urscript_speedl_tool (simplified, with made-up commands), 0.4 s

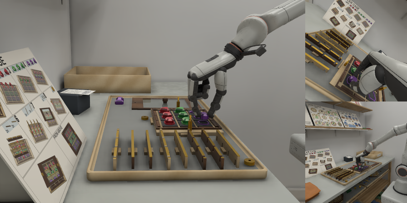R 165 262 970, -4 100 0, -100 -4 -8, 9, tips 21 44 177, 23 85 178, 9 63 95, -14 59 84, -31 58 76. Base. Camera 332, 0 23 97, 100 -2 0

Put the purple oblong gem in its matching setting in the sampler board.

speedl(in_tool([0.000, 0.000, 0.010, 0.00, 0.00, 0.00]), a=5)
rq_move(255)
set_thumb([0.000, 0.000, 0.000])
set_index([0.000, 0.000, 0.000])
set_middle([0.000, 0.000, 0.000])
set_ring([0.000, 0.000, 0.000])
set_little([0.000, 0.000, 0.000])
set_base([0.000, 0.000, 0.000])
